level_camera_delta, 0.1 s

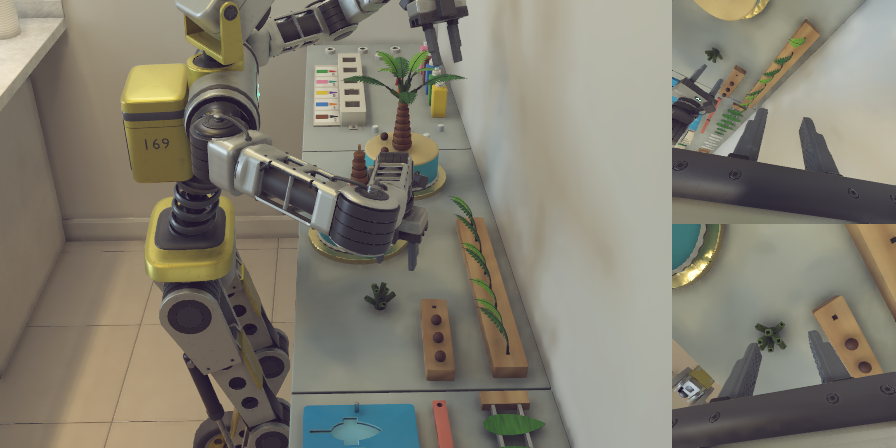R 103 885 1263, 6 99 13, 92 0 -39, 54. L 217 607 1572, 20 88 -43, 91 0 42, 37. Base. Camera 1001, -1 54 84, 100 1 0

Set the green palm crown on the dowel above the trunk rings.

R478522500487513506500 L500500500500500500500 B500500500
